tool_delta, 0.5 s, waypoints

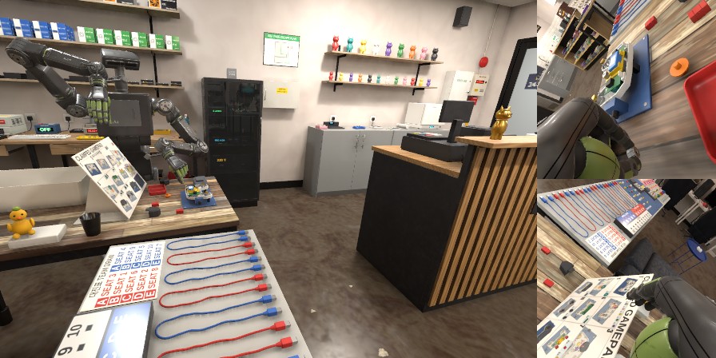R -710 137 1131, 0 100 0, 41 0 -91, 96, tips 15 -12 123, 21 106 124, 4 106 125, -13 107 122, -28 104 102. L -451 466 1276, 26 96 7, -69 14 71, 1, tips 15 -36 124, 16 -59 126, 6 -45 63, -10 -43 56, -22 -42 51. Base. Camera 1244, 1 32 95, 100 -4 0

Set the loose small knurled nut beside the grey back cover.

R501500500 L506490505529470557499t502485495i503517494r500500500l500500500 B500500500
